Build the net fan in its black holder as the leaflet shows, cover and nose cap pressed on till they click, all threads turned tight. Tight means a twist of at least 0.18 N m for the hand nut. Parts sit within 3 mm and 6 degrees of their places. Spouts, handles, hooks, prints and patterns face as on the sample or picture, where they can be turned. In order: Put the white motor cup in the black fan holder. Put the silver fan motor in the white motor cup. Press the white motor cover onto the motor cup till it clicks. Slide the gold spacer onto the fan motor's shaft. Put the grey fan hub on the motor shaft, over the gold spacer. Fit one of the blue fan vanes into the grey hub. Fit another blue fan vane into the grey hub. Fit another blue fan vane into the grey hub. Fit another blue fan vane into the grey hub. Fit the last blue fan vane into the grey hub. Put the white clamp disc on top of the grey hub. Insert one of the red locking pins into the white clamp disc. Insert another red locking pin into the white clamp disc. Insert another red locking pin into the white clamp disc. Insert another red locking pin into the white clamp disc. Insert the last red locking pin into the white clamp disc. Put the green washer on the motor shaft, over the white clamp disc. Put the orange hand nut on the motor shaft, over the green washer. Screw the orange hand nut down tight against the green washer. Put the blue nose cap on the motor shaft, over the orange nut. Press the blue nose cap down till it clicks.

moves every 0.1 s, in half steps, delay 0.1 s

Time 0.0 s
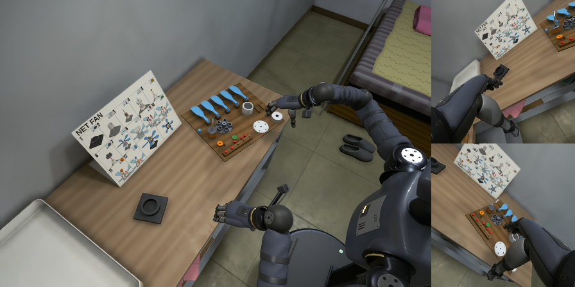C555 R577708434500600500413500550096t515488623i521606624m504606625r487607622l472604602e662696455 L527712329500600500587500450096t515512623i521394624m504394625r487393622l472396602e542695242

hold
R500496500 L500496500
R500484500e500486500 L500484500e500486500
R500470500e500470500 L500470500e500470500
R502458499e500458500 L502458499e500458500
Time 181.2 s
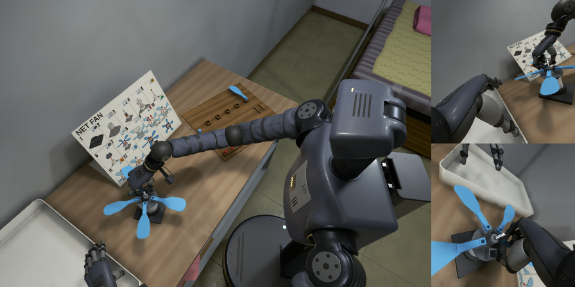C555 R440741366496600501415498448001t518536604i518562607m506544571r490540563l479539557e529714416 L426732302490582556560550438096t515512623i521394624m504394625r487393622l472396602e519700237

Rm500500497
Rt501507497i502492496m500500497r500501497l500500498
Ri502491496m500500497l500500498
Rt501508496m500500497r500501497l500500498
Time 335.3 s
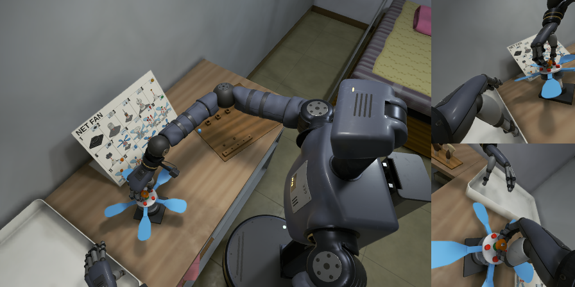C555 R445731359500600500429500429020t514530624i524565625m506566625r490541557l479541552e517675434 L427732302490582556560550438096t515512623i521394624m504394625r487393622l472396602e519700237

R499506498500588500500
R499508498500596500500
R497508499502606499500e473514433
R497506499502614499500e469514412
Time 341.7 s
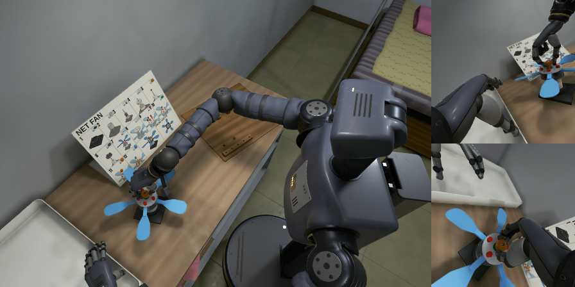C555 R445731359500600500401500488020t514529624i524564625m506565625r490542556l478542551e515679429 L427732302490582556560550438096t515512623i521394624m504394625r487393622l472396602e519700237

R498506501502610499500e471512407
R500506500502610499500
R500506500502610499500
R500506500502608499500e486502385
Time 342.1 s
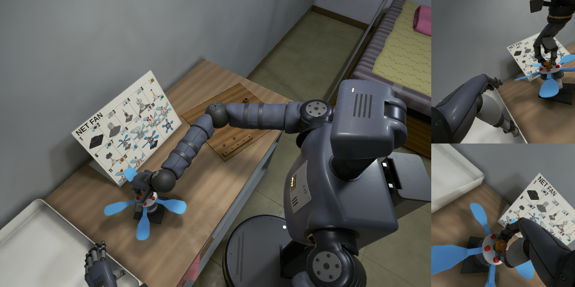C555 R445731359500600499416500554020t514529624i524564625m506565625r490543556l478542551e509681411 L427732302490582556560550438096t515512623i521394624m504394625r487393622l472396602e519700237

R502508499502602499500e488480388
R502508499502596499500e491460389
R500506500502574499500e497460409
R500506500502538499500
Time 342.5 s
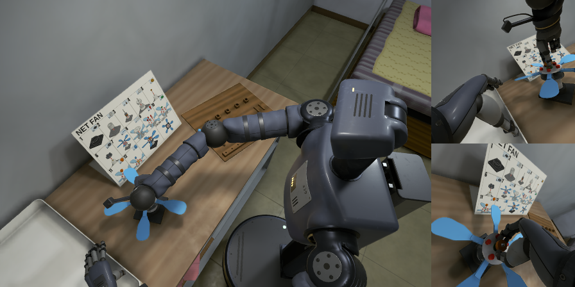C555 R444732358499600500484500599020t514529624i524564625m506565625r490543556l478542551e507677389 L427732302490582556560550438096t515512623i521394624m504394625r487393622l472396602e519700237

Rt505522492
R501506502
hold
R500506500499500498500
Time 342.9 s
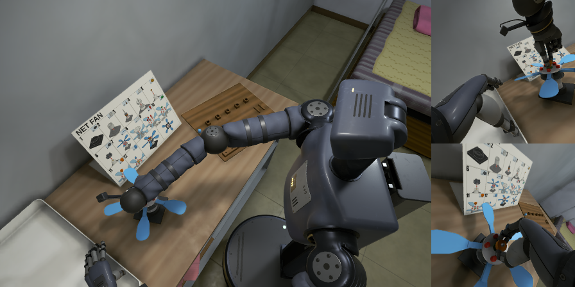C555 R444731359500600501500499600020t515529624i524564625m506565625r490543556l478542551e507675382 L427732302490582556560550438096t515512623i521394624m504394625r487393622l472396602e519700237

Rt503517495i499492498m500492497
R500500500t501506499i500497499m500497499
R500496500500498500500t500499500i500501500m500501500
R500498500500490500500t500498500i500502500m500502500
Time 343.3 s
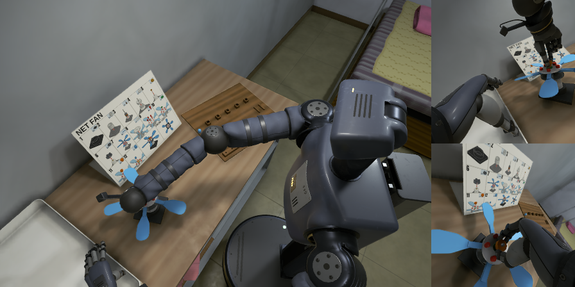C555 R444731359500600501500499600021t515529624i524564625m506565625r490543556l478542551e507675382 L427732302490582556560550438096t515512623i521394624m504394625r487393622l472396602e519700237

R502498499500476500500t500497500i500503500m500503500
R503498501500448500500t500497500i500504500m500504500
R501498502500420500500t500497500
R501500502500402500500r500499502l500499501e502490606
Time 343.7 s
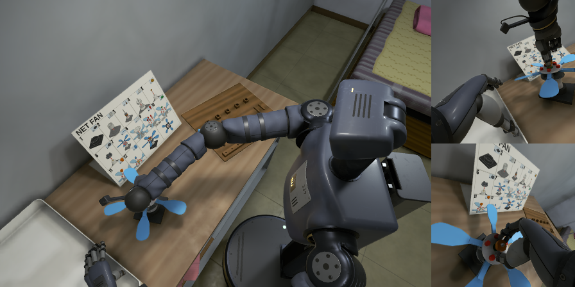C555 R444731358500600501480499598028t515525624i524568625m506569625r490543556l478542551e506675390 L426732302490582556560550438096t515512623i521394624m504394625r487393622l472396602e519700237

R501500502499396498500t500498500i500501500r500499504l500499504
R503500501499394498500i500501500m500501500l500499503e515484605
R503500501499394498500r500499506l501499505
R502500499498394501500i500501500l501500503e525482593
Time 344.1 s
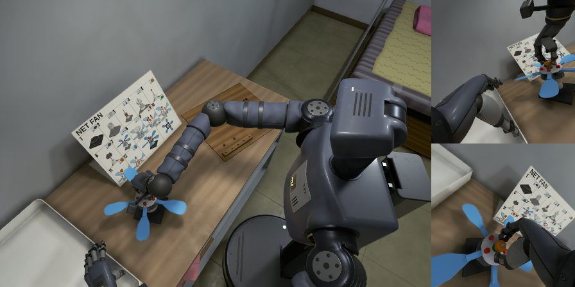C555 R445731359500600501419500559033t515523624i524570625m506571625r490542559l478540554e508672412 L426732302490582556560550438096t515512623i521394624m504394625r487393622l472396602e519700237

R503500501498394501500r500500503l500501503
R503498501497400499500r500500502l500500502
R500498500497408499500r500500502e522486549
R498500501497416499500e511478528
